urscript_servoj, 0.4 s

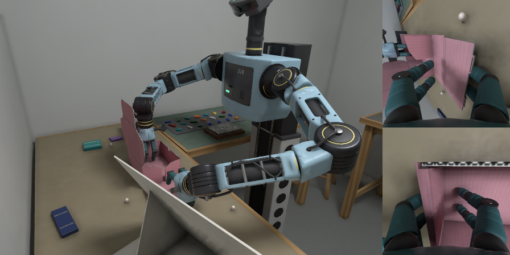R joints 69 32 -83 95 71 -87 -32, 469 -100 24, 1 -1 -100, -8 100 -1, 39, tips 19 -28 131, 19 27 131, -19 28 131, -19 -28 131. L joints 38 69 -57 98 123 -58 -82, 445 211 53, 5 -77 -63, -5 63 -77, 44, tips 19 31 131, 19 -30 131, -19 -30 131, -19 31 131. Torso joints 671. Base. Camera 658 822 521, -36 -86 -37, -92 39 1
servoj([1.1974, 0.5508, -1.4554, 1.6546, 1.2364, -1.5183, -0.5542]) # right
rq_move(165) # right
set_thumb([0.019, -0.028, 0.131]) # right
set_index([0.019, 0.027, 0.131]) # right
set_middle([-0.019, 0.028, 0.131]) # right
set_ring([-0.019, -0.028, 0.131]) # right
servoj([0.6630, 1.2098, -0.9907, 1.7094, 2.1509, -1.0182, -1.4255]) # left
rq_move(154) # left
set_thumb([0.019, 0.031, 0.131]) # left
set_index([0.019, -0.030, 0.131]) # left
set_middle([-0.019, -0.030, 0.131]) # left
set_ring([-0.019, 0.031, 0.131]) # left
set_torso([0.671])
set_base([0.000, 0.000, 0.0000])

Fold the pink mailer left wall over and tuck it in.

servoj([1.2216, 0.4282, -1.5285, 1.5629, 1.1678, -1.6169, -0.5026]) # right
rq_move(164) # right
set_index([0.019, 0.029, 0.131]) # right
set_middle([-0.019, 0.027, 0.131]) # right
set_ring([-0.019, -0.029, 0.131]) # right
servoj([0.6672, 1.2046, -0.9919, 1.7063, 2.1464, -1.0205, -1.4197]) # left
rq_move(155) # left
set_thumb([0.018, 0.030, 0.131]) # left
set_middle([-0.019, -0.030, 0.130]) # left
set_base([0.000, 0.000, 0.0001])
